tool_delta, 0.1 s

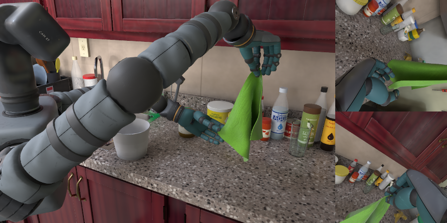R 236 142 671, 33 90 27, 70 -43 58, 0, tips 13 38 125, 22 48 125, 4 49 126, -12 46 122, -27 49 110. L 160 332 706, 58 6 -81, -69 -49 -53, 31, tips 15 -25 124, 21 -71 125, 4 -72 125, -13 -72 122, -28 -73 109. Camera 1448, 0 36 93, 100 0 0

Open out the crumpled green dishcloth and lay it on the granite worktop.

R500501500t503510497i499496498m500497498r500501500l500500500 L500500499500500500499t500500500i500501500m500501500r500500500l500500500
